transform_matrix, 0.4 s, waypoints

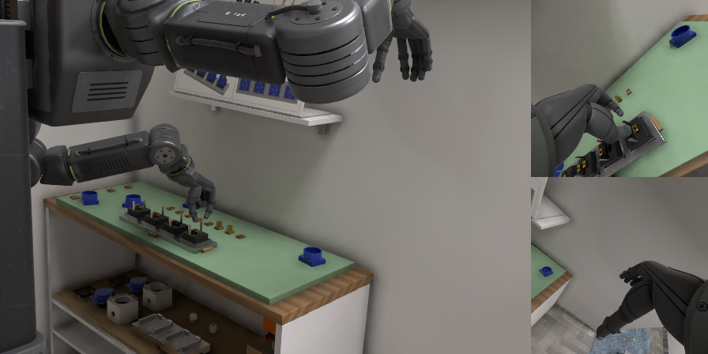R 399 -405 455, 0 0 -100, 100 0 0, 81, tips 13 -10 103, 18 89 104, 3 90 105, -11 90 102, -24 88 86. L 401 49 88, 2 1 -100, -100 -2 -2, 10, tips 12 -24 104, 13 -55 105, 5 -37 62, -8 -34 56, -18 -33 50. Base. Camera -501 -945 550, 72 64 -26, 68 -73 6
right matrix: 0.000 1.000 -0.002 0.399 1.000 0.000 0.002 -0.405 0.002 -0.002 -1.000 0.455; gripper: 0.081; thumb: 0.013 -0.010 0.103; index: 0.018 0.089 0.104; middle: 0.003 0.090 0.105; ring: -0.011 0.090 0.102; little: -0.024 0.088 0.086
left matrix: 0.022 -1.000 0.019 0.401 -1.000 -0.021 0.012 0.049 -0.011 -0.019 -1.000 0.088; gripper: 0.010; thumb: 0.012 -0.024 0.104; index: 0.013 -0.055 0.105; middle: 0.005 -0.037 0.062; ring: -0.008 -0.034 0.056; little: -0.018 -0.033 0.050
base: 0.000 0.000 0.000

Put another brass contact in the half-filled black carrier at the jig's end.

right matrix: 0.000 1.000 -0.001 0.400 1.000 0.000 0.001 -0.405 0.001 -0.001 -1.000 0.455
left matrix: 0.013 -1.000 0.017 0.481 -1.000 -0.013 0.003 0.064 -0.003 -0.017 -1.000 0.084; thumb: 0.013 -0.024 0.104; index: 0.012 -0.055 0.105; little: -0.017 -0.033 0.050
base: 0.000 0.000 -0.001
